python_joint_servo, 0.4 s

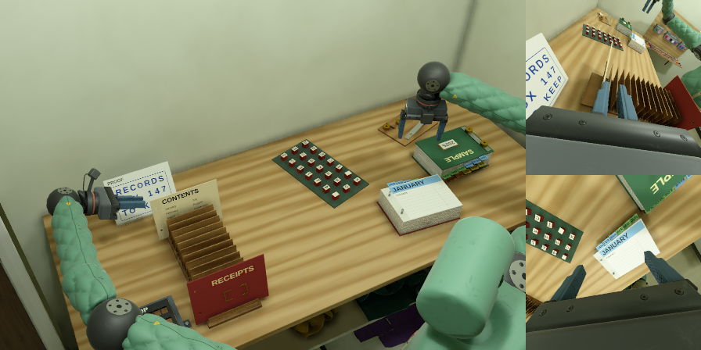R joints 113 89 -91 118 -79 108 80, 550 -571 258, 0 0 -100, -75 -66 0, 102. L joints 99 29 -116 51 0 90 -88, 967 172 183, -36 -87 -33, -93 29 24, 15. Torso joints 539. Base. Camera -101 680 1388, 52 -49 -70, -68 -73 -1
right.servo_j([1.969, 1.546, -1.595, 2.061, -1.384, 1.885, 1.389])
right.gripper.move(0.102)
left.servo_j([1.723, 0.510, -2.017, 0.897, -0.004, 1.568, -1.533])
left.gripper.move(0.015)
torso.move(0.539)
base.move(0.000, 0.000, 0.000)

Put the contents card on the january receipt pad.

right.servo_j([1.964, 1.551, -1.597, 2.065, -1.388, 1.878, 1.387])
left.servo_j([1.639, 0.492, -2.002, 0.825, -0.033, 1.583, -1.618])
torso.move(0.544)
